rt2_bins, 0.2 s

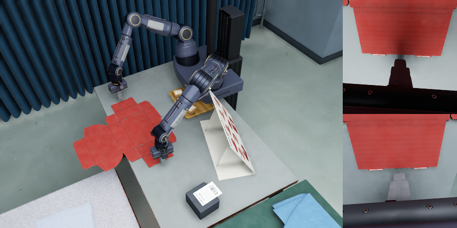R 569 -139 805, 5 1 -100, 99 13 5, 0. L 531 453 804, 5 0 -100, -100 0 -5, 0. Base. Camera 827 1350 2132, -26 -64 -72, -90 43 -6

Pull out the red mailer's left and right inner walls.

0 128 128 119 128 128 128 255 128 129 119 128 128 128 255 128 128 128
